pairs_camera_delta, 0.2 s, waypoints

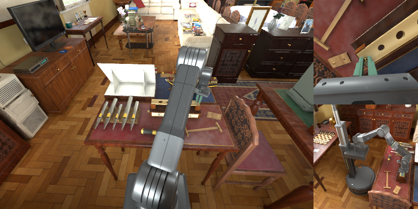R 295 -24 1008, 0 73 68, -82 -39 42, 10. Base. Head 0 43. Camera 796, 0 -73 -68

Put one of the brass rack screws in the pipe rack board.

position x=-1 y=+0 z=+0 rotation rx=+0.1 ry=-0.2 rz=+0.1 grip=-10 | base forward=+0 left=+0 turn_left=+0.0
